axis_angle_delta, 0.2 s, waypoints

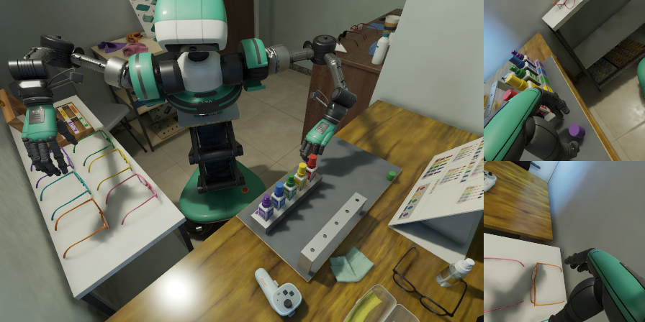R 443 -398 277, 0 0 -100, 100 0 0, 96, tips 15 -12 123, 21 106 124, 4 106 125, -13 107 122, -28 104 102. L 410 343 72, -1 1 -100, -47 88 1, 46, tips 15 -16 125, 23 -78 126, 6 -77 126, -10 -40 66, -22 -39 59. Base. Camera 1017 -14 706, -70 11 -70, 21 98 -5

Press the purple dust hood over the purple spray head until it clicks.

right position: 0.0 0.0 0.0; thumb: 0.0 0.0 0.0
left position: 0.0 0.1 -0.4; rotation: 0.48 -0.86 0.15 0.2; gripper: 3.9; thumb: 0.0 -0.4 0.0; index: 0.0 0.4 0.0; middle: 0.0 0.5 0.0; ring: 0.0 0.0 0.0; little: 0.0 0.0 0.0
base: 0.0 0.0 0.0
